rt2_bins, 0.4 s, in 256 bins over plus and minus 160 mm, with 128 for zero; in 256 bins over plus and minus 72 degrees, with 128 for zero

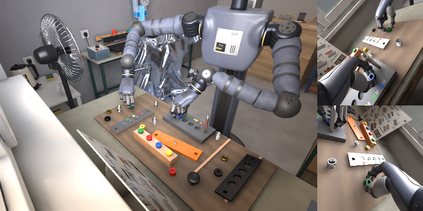R 497 -319 35, 2 1 -100, 82 57 3, 16, tips 15 31 124, 24 62 125, 6 63 125, -10 40 60, -21 39 55. L 449 -59 52, 2 -1 -100, -82 57 -3, 17, tips 15 -31 124, 24 -63 125, 7 -63 125, -10 -42 57, -22 -42 52. Base. Camera 1083 280 596, -67 -48 -57, -58 81 -1

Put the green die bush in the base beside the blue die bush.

0 128 128 128 128 128 128 250 128 125 129 128 130 129 128 130 129 128 128 127 127 129 126 128 128 128 128 128 128 197 128 135 130 128 123 129 128 123 129 128 128 128 128 128 128 128 128 128
